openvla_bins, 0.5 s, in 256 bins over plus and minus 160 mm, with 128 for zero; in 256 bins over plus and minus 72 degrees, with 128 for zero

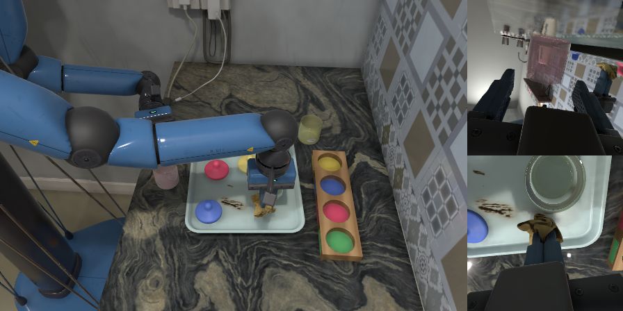R 75 102 821, -2 66 75, 100 -2 5, 5. L -185 -10 925, 27 86 -43, 96 -21 17, 80. Base. Camera 752, -1 -66 -75

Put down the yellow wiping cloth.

128 148 149 128 128 128 4 128 127 128 128 128 128 216 128 128 128
